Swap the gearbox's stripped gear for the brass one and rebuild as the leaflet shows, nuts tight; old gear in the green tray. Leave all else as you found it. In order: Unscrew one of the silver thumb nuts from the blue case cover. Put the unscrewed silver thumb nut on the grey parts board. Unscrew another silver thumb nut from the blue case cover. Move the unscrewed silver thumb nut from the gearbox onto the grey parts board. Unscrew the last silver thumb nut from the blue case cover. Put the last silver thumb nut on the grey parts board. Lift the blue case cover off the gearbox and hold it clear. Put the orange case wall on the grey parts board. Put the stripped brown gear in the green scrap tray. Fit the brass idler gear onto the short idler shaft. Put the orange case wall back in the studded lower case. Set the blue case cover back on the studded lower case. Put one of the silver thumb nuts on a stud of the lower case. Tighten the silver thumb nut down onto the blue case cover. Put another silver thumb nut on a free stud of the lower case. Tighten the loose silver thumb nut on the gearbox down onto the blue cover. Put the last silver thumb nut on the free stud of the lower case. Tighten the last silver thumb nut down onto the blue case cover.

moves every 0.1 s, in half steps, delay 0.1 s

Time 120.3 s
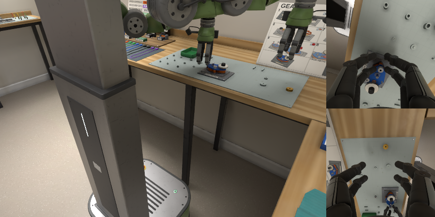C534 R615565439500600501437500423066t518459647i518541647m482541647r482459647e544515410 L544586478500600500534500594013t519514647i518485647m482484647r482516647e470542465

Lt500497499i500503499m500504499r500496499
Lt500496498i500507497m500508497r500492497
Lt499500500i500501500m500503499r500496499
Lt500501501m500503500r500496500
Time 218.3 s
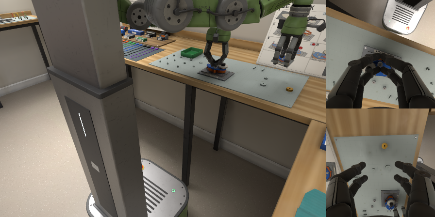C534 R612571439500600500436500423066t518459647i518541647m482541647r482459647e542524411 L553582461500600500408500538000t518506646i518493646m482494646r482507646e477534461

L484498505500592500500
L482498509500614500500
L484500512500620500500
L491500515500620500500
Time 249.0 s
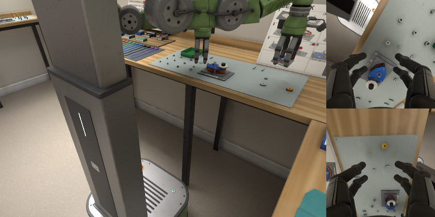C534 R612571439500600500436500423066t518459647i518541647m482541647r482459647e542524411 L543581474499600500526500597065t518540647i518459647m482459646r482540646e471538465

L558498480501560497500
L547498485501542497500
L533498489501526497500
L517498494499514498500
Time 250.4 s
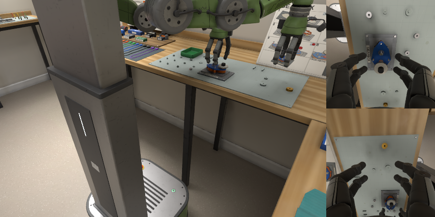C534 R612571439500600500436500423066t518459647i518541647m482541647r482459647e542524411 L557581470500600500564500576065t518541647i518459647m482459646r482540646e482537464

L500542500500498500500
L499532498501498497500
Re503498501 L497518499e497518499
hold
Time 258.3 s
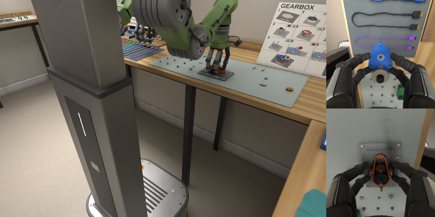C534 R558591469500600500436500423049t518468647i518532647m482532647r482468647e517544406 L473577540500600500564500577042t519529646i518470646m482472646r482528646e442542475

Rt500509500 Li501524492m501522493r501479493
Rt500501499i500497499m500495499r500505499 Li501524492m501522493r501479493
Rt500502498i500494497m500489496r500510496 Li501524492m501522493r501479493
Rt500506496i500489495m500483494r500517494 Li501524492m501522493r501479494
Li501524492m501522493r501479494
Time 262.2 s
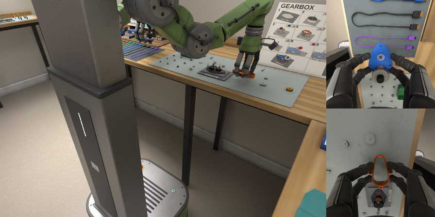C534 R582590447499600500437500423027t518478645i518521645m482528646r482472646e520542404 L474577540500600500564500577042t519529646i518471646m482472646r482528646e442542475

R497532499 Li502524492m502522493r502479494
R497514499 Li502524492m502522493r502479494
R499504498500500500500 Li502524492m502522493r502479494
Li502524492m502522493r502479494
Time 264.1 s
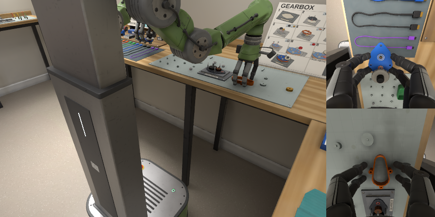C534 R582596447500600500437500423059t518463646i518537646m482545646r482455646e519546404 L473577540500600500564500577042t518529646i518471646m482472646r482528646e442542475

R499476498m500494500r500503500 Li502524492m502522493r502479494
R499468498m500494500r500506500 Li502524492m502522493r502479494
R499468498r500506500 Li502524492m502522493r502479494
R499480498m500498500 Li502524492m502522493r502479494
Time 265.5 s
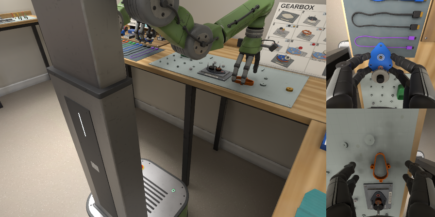C534 R582589446500600500437500423121t518432648i518569648m482568648r482432648e520543404 L473577540500600500564500577042t518529646i518471646m482472646r482528646e442542475

Li502524492m502522493r502479494
Rt500497499 Li502524492m502522493r502479494
R497496499t500505500i500497500m500496500r500504500 Li502524492m502522493r502479494
R498492501t500511500i500491500m500491500r500509500 Li502524492m502522493r502479494
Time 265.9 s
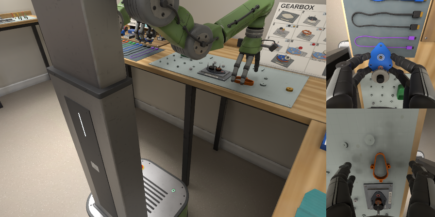C534 R582589446500600500437500423126t518425647i518573647m482573646r482427646e520543404 L473577540500600500564500577042t518529646i518471646m482472646r482528646e442542475

R497488502t500512500i500488500m500488500r500512500 Li502524492m502522493r502479494
R491488505t500510500i500489500m500489500r500511500 Li502524492m502522493r502479494
R487488510t500507500i500489500m500489500r500511500 Li502524492m502522493r502479494
R486490511t500506500i500489500m500489500r500512500 Li502524492m502522493r502479494
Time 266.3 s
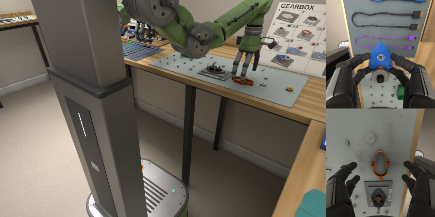C534 R580587448500600500437500422103t518440647i518559647m482558647r482442647e520542404 L473577540500600500564500577042t518529646i518471646m482472646r482528646e442542475

R485492514t500505500i500489500m500489500r500512500 Li502524492m502522493r502479494
R482496516t500506500i500489500m500489499r500512499 Li502524492m502522493r502479494
R478496518t500507499i500489495m500488494r500512493 Li502524492m502522493r502479494
R478498521t500508499i500489490m500488489r500512488 Li502524492m502522493r502479494
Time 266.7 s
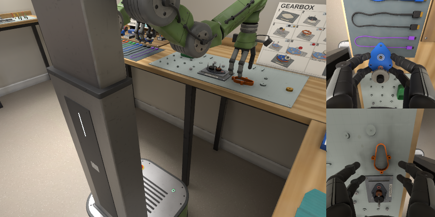C534 R576586452500600500437500423081t518448647i518545646m482544645r482457645e519542404 L473577540500600500564500577042t518529646i518471646m482472646r482528646e442542475

R476498522t500509499i500488485m500487486r500512486 Li502524492m502522493r502479494
R476498522t500509495i500489488m500489489r500511490 Li502524492m502522493r502479494
R476498522t500509492i500489493m500489494r500510495 Li502524492m502522493r502479494
R478500521t500510489i500489498m500490498r500509499 Li502524492m502522493r502479494
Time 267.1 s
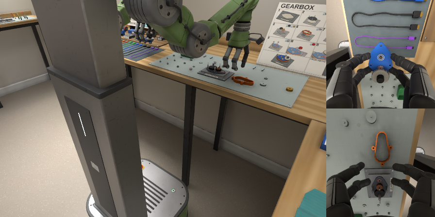C534 R572585457500600500437500423054t518460642i518530631m482529631r482472631e518542405 L473577540500600500564500577042t518529646i518471646m482472646r482528646e442542475

R478500518t500512488i500494499m500494499r500506499 Li502524492m502522493r502479494
R480498517t500510492i500495500m500496500 Li502524492m502522493r502479494
R483498515t500508496r500502500 Li502524492m502522493r502479494
R485500514t500507499r500501500 Li502524492m502522493r502479494
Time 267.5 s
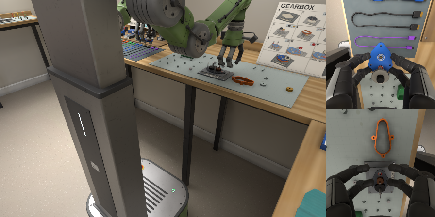C534 R567586461500600499437500423034t518473631i518522631m482522631r482478630e518542405 L473577540500600500564500577042t518529646i518471646m482472646r482528646e442542475

R486500511t500500499i500497499m500497499r500503499 Li502524492m502522493r502479494
R487498510t500502498i500492496m500492496r500508496 Li502524492m502522493r502479494
R489498509t500501500i500499500m500499500r500501500 Li502524492m502522493r502479494
R491498508t500505499i500496499m500496499r500504499 Li502524492m502522493r502479494
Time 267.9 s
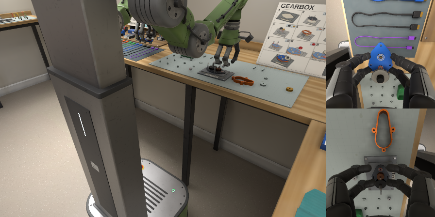C534 R565586464500600500437500423026t518476629i518517629m482517629r482483628e518543406 L473577540500600500564500577042t518529646i518471646m482472646r482528646e442542475

R493500504500502500500t500503501i500504502m500504502r500496502 Li502524492m502522493r502479494
R496500500 Li502524492m502522493r502479494
Rt500500501 Li502524492m502522493r502479494
Li502524492m502522493r502479494
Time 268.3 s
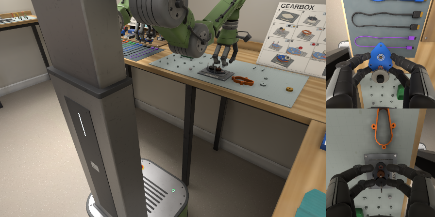C534 R564586464500600499436500423026t518479630i518521630m482521630r482479630e518543406 L473577540500600500564500577042t518529646i518471646m482472646r482528646e442542475

Li502524492m502522493r502479494
Rm500501500 Li502524492m502522493r502479494
Li502524492m502522493r502479494
Li502524492m502522493r502479494
Li502524492m502522493r502479494
R499502498 Li502524492m502522493r502479494
R499512498 Li502524492m502522493r502479494
R497524499 Li502524492m502522493r502479494
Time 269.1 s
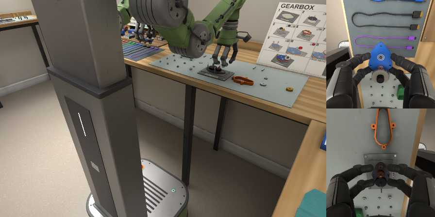C534 R564587464500600499436499423027t518478631i518521631m482522630r482479630e518543406 L473577540500600500564500577042t518529646i518471646m482472646r482528646e442542475

R497528499502500499500 Li502524492m502522493r502479494
R497526499 Li502524492m502522493r502479494
R499522498 Li502524492m502522493r502479494
R499516498 Li502524492m502522493r502479494
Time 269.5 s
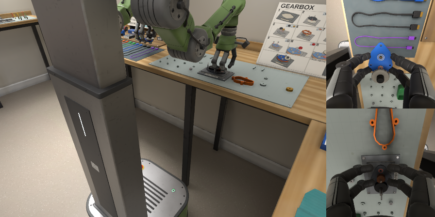C534 R564593465500600500436500423027t518478631i518521631m482522630r482479630e517546405 L473577540500600500564500577042t518529646i518471646m482472646r482528646e442542475

Li502524492m502522493r502479494
Li502524492m502522493r502479494
Rt500501500 Li502524492m502522493r502479494
Rt500505500i500495500m500495500r500505500 Li502524492m502522493r502479494
Rt500505500 Li502524492m502522493r502479494
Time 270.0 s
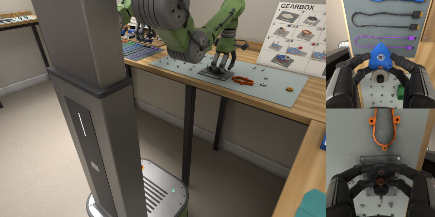C534 R564594465500600500436500423025t518480631i518520631m482521630r482480630e517547405 L473577540500600500564500577042t518529646i518471646m482472646r482528646e442542475

Rt500504500i500495500m500495500r500505500 Li502524492m502522493r502479494
R499500498t500503500i500496500m500495500r500504500 Li502524492m502522493r502479494
Rm500497500 Li502524492m502522493r502479494
Rt500499499i500498499m500498499r500502499 Li502524492m502522493r502479494
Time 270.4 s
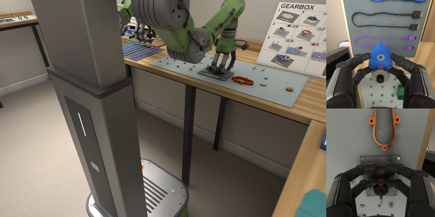C534 R564593465500600500436500423014t518485631i518514631m482516631r482484631e517547405 L473577540500600500564500577042t518529646i518471646m482472646r482528646e442542475

Ri500498498m500497498r500503498 Li502524492m502522493r502479494
Li502524492m502522493r502479494
R499498498 Li502524492m502522493r502479494
R499494498r500503499 Li502524492m502522493r502479494
R499488498 Li502524492m502522493r502479494
R499486498 Li502524492m502522493r502479494
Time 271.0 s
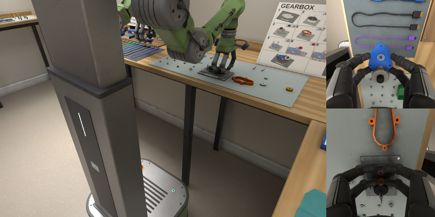C534 R564593465500600500436500423014t518483630i518513629m482516630r482484630e517546405 L473577540500600500564500577042t518529646i518471646m482472646r482528646e442542475

R499484498 Li502524492m502522493r502479494
R499482498 Li502524492m502522493r502479494
R496480500 Li502524492m502522493r502479494
R494478501 Li502524492m502522493r502479494
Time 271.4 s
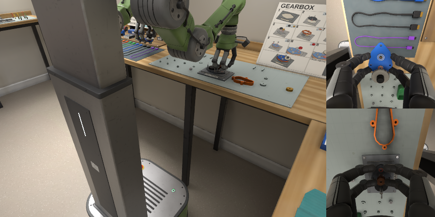C534 R564590465500600500436500423014t518483630i518513629m482516630r482484630e517545405 L473577540500600500564500577042t518529646i518471646m482472646r482528646e442542475

R495476503 Li502524492m502522493r502479494
R493480504 Li502524492m502522493r502479494
R492486502 Li502524492m502522493r502479494
Li502524492m502522493r502479494
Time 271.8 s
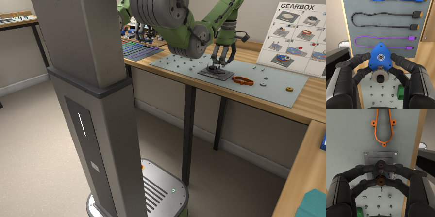C534 R562585466500600500436500423014t518483630i518513629m482516630r482484630e518543406 L473577540500600500564500577042t518529646i518471646m482472646r482528646e442542475

R499498498 Li502524492m502522493r502479494
Li502524492m502522493r502479494
Li502524492m502522493r502479494
Li502524492m502522493r502479494
Li502524492m502522493r502479494
Li502524492m502522493r502479494
Li502524492m502522493r502479494
R495492508 Li502524492m502522493r502479494
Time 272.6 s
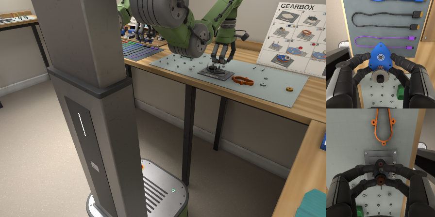C534 R562585466500600500436500423014t518483630i518513629m482516630r482484630e518543406 L473577540500600500564500577042t518529646i518471646m482472646r482528646e442542475

R490480525 Li502524492m502522493r502479494
R481478549 Li502524492m502522493r502479494
R474486572 Li502524492m502522493r502479494
R467494588 Li502524492m502522493r502479494
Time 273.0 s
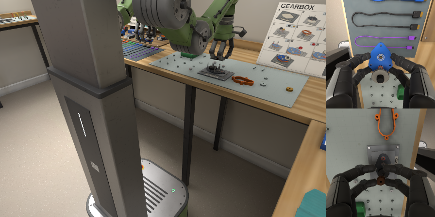C534 R559582474500600500436500423014t518483630i518513629m482516630r482484630e521541413 L473577540500600500564500577042t518529646i518471646m482472646r482528646e442542475

R464496598 Li502524492m502522493r502479494
R461498601 Li502524492m502522493r502479494
R463498603 Li502524492m502522493r502479494
R463496603 Li502524492m502522493r502479494
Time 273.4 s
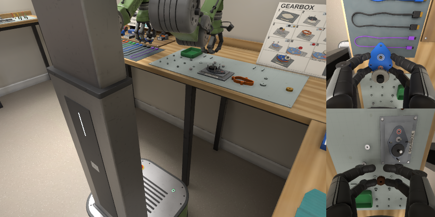C534 R552582495500600499436499423014t518483630i518513629m482516630r482484630e524540429 L473577540500600500564500577042t518529646i518471646m482472646r482528646e442542475

R460496602 Li502524492m502522493r502479494
R461498601 Li502524492m502522493r502479494
R463498603 Li502524492m502522493r502479494
R466500596 Li502524492m502522493r502479494
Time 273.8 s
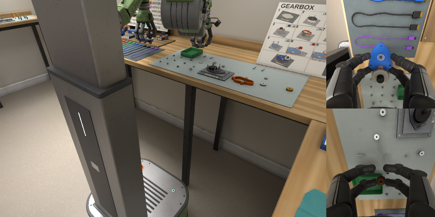C534 R544581517500600499436499423014t518483630i518513629m482516630r482484630e524535447 L473577540500600500564500577042t518529646i518471646m482472646r482528646e442542475

R470504584 Li502524492m502522493r502479494
R478514560i500500501 Li502524492m502522493r502479494
R486524534 Li502524492m502522493r502479494
R494522513 Li502524492m502522493r502479494
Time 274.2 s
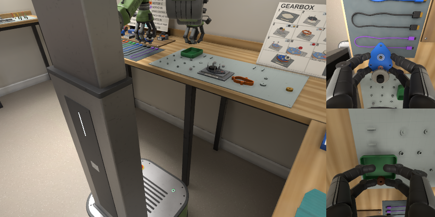C534 R538584534500600499436499423014t518483630i518513629m482516630r482484630e523530459 L473577540500600500564500577042t518529646i518471646m482472646r482528646e442542475

Li502524492m502522493r502479494
Li502524492m502522493r502479494
Li502524492m502522493r502479494
Li502524492m502522493r502479494
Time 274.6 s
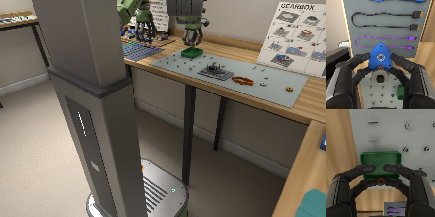C534 R537586535500600500436500423014t518483630i518513630m482516630r482484630e523531459 L473577540500600500564500577042t518529646i518471646m482472646r482528646e442542475

Li502524492m502522493r502479494
Li502524492m502522493r502479494
Li502524492m502522493r502479494
Li502524492m502522493r502479494
Li502524492m502522493r502479494
Li502524492m502522493r502479494
R502498496 Li502524492m502522493r502479494
Li502524492m502522493r502479494
Li502524492m502522493r502479494
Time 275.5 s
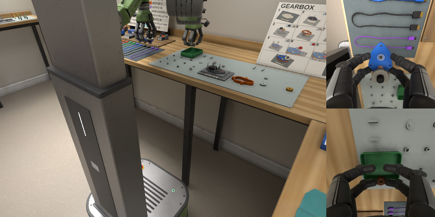C534 R537586535500600500436500423014t518483630i518513630m482516630r482484630e523531459 L473577540500600499564500577042t518529646i518471646m482472646r482528646e442542475

Li502524492m502522493r502479494
Li502524492m502522493r502479494
R500502496 Li502524492m502522493r502479494
R497518495 Li502524492m502522493r502479494
R497536495 Li502524492m502522493r502479494
R497542495 Li502524492m502522493r502479494
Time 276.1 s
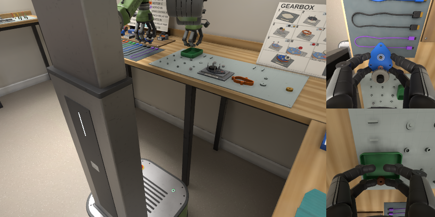C534 R537588535500600500436500423014t518483630i518513630m482516630r482484630e523532459 L473577540500600499564500577042t518529646i518471646m482472646r482528646e442542475

R500536496501500502500 Li502524492m502522493r502479494
R501528497 Li502524492m502522493r502479494
R501518497 Li502524492m502522493r502479494
Li502524492m502522493r502479494
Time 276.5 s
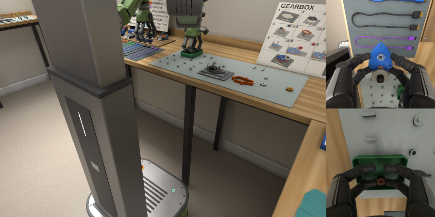C534 R537597534500600500436500423014t518483630i518513630m482516630r482484630e523534458 L473577540500600499564500577042t518529646i518471646m482472646r482528646e442542475

R500500496 Li502524492m502522493r502479494
Li502524492m502522493r502479494
Li502524492m502522493r502479494
Li502524492m502522493r502479494
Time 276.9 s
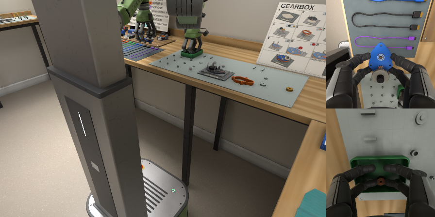C534 R537597534500600500436500423014t518483630i518513630m482516630r482484630e523535458 L473577540500600499564500577042t518529646i518471646m482472646r482528646e442542475

Ri500501500m500498499r500502499 Li502524492m502522493r502479494
Rt500499501i500504501m500501500r500499500 Li502524492m502522493r502479494
Rt500498501i500506501m500503500r500497500 Li502524492m502522493r502479494
Rr500496500 Li502524492m502522493r502479494
Rr500497500 Li502524492m502522493r502479494
Rt500499500 Li502524492m502522493r502479494
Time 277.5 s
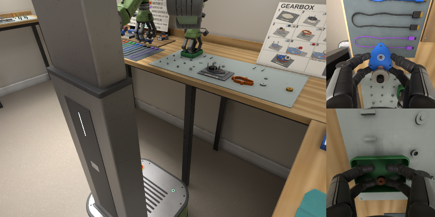C534 R537597534500600500436500423022t518481631i518519631m482519630r482481631e523535458 L473577540500600499564500577042t518529646i518471646m482472646r482528646e442542475

R501496497i500501500 Li502524492m502522493r502479494
R501490497 Li502524492m502522493r502479494
R501484497 Li502524492m502522493r502479494
R501478497 Li502524492m502522493r502479494
R499474498 Li502524492m502522493r502479494
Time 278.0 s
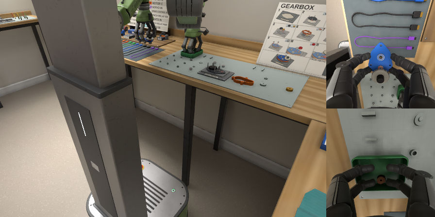C534 R537595534500600500436500423023t518481630i518519631m482519630r482481631e523534458 L473577540500600499564500577042t518529646i518471646m482472646r482528646e442542475

R500474496t500498500i500501500m500502500r500498500 Li502524492m502522493r502479494
R510482482t500497500i500503500m500503500r500497500 Li502524492m502522493r502479494
R524490466m500503500 Li502524492m502522493r502479494
R540498447 Li502524492m502522493r502479494
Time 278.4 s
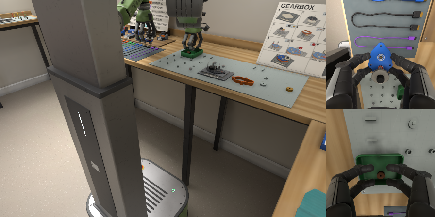C534 R538591533500600500436500423025t518479630i518520631m482520630r482479631e523534457 L473577540500600499564500577042t518529646i518471646m482472646r482528646e442542475

R551500434 Li502524492m502522493r502479494
R558500422500508500500 Li502524492m502522493r502479494
R560498414500518500500 Li502524492m502522493r502479494
R559500409497536499500 Li502524492m502522493r502479494
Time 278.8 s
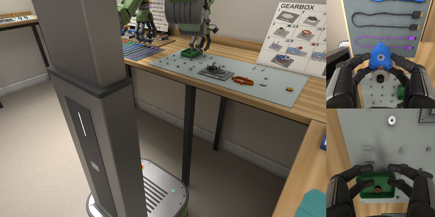C534 R549591518500600501433501426029t518478630i518522631m482522630r482478631e527541442 L473577540500600499564500577042t518529646i518471646m482472646r482528646e442542475

R558500408497554499500 Li502524492m502522493r502479494
R556500409498568501500 Li502524492m502522493r502479494
R555500410498578501500 Li502524492m502522493r502479494
R552500414497584499500 Li502524492m502522493r502479494
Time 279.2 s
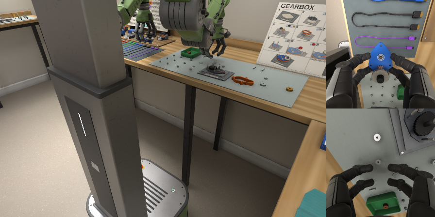C534 R560591501500600501412500453029t518478630i518522631m482522630r482478631e528545432 L473577540500600499564500577042t518529646i518471646m482472646r482528646e442542475

R551500415497588499500 Li502524492m502522493r502479494
R548500418498590501500 Li502524492m502522493r502479494
R547502424498590501500 Li502524492m502522493r502479494
R547502428497590499500 Li502524492m502522493r502479494
